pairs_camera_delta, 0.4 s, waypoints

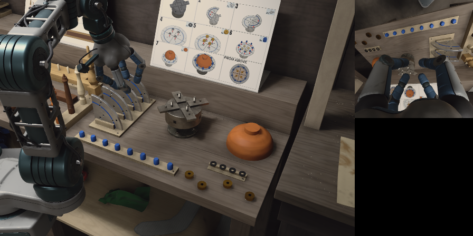R -147 -106 1027, 24 63 74, -14 -73 67, 40, tips 0 -30 157, 29 0 158, 0 29 158, -29 0 158. Base. Camera 786, 0 -80 -60

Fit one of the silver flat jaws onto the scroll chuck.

position x=+0 y=+0 z=-1 grip=+1 thumb thumb_x=+0 thumb_y=+0 thumb_z=+0 index index_x=+0 index_y=+0 index_z=+0 middle middle_x=+0 middle_y=+0 middle_z=+0 ring ring_x=+0 ring_y=+0 ring_z=+0 | base forward=+0 left=+0 turn_left=+10.6
